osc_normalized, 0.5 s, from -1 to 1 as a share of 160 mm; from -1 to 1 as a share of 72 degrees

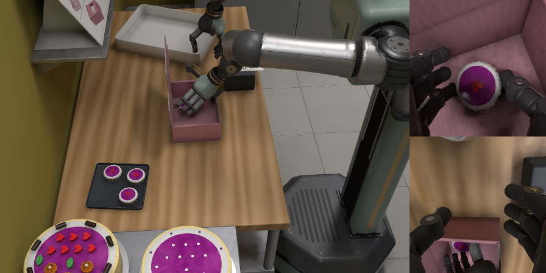R 513 -257 951, 18 0 -98, -98 0 -18, 59, tips 0 -39 145, 23 37 146, 0 37 147, -23 38 146. L 595 -84 851, 67 -1 -75, -30 -92 -25, 53, tips 0 33 146, 23 -37 147, 0 -37 146, -23 -29 148. Base. Camera 569 1154 1992, -2 -69 -73, -100 5 -2

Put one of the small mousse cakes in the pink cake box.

[0.000, 0.000, 0.000, 0.000, 0.000, 0.000, 0.05, 0.000, 0.000, 0.000, 0.000, 0.000, 0.000, 0.000, 0.000, 0.000, 0.000, 0.000, 0.000, 0.004, 0.000, -0.001, 0.000, 0.000, 0.000, 0.04, 0.000, 0.050, -0.004, 0.000, 0.000, 0.000, 0.000, 0.000, 0.000, 0.000, -0.047, -0.002, 0.000, 0.000, 0.000]
